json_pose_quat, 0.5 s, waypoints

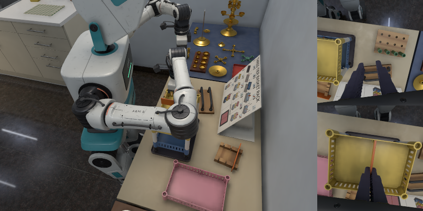R 344 -19 263, 0 0 -100, 28 96 0, 3. L 369 220 323, 0 1 -100, 0 100 1, 30. Base. Camera 316 -692 969, -6 68 -73, 100 3 -5
{"right": {"position": [0.344, -0.019, 0.263], "rotation": [0.001, 0.142, 0.990, 0.001], "gripper": 0.003}, "left": {"position": [0.369, 0.220, 0.323], "rotation": [0.000, 0.001, -1.000, -0.003], "gripper": 0.030}, "base": [0.000, 0.000, 0.000]}

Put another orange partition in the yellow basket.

{"right": {"position": [0.345, -0.019, 0.236], "rotation": [-0.003, 0.134, 0.991, 0.004], "gripper": 0.000}}
